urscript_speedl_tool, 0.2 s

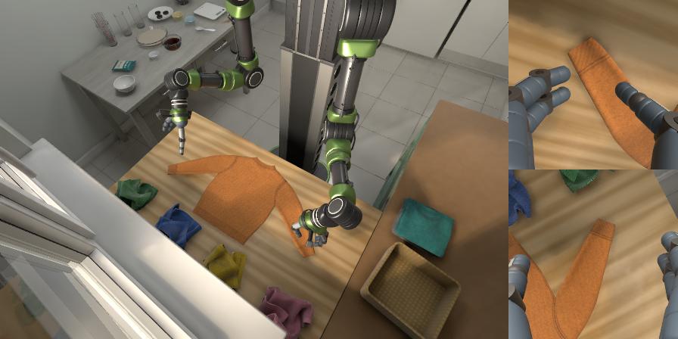R -384 826 673, -42 87 -27, -54 0 84, 126, tips 0 -75 146, 12 74 147, -12 74 147. L 127 927 286, -5 99 -11, -93 0 37, 45, tips 0 31 145, 12 -31 147, -12 -31 147. Base. Camera 1833, -6 85 53, 100 7 0

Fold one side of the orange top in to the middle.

speedl(in_tool([0.000, 0.000, 0.000, 0.00, 0.00, 0.00]), a=5) # right
rq_move(0) # right
set_thumb([0.000, 0.000, 0.000]) # right
set_index([0.000, 0.000, 0.000]) # right
set_middle([0.000, 0.000, 0.000]) # right
speedl(in_tool([0.005, -0.015, 0.074, -0.01, -0.18, 0.05]), a=5) # left
rq_move(164) # left
set_thumb([0.000, 0.000, 0.000]) # left
set_index([0.000, -0.001, -0.005]) # left
set_middle([0.000, 0.000, 0.000]) # left
set_base([0.000, 0.000, 0.00])
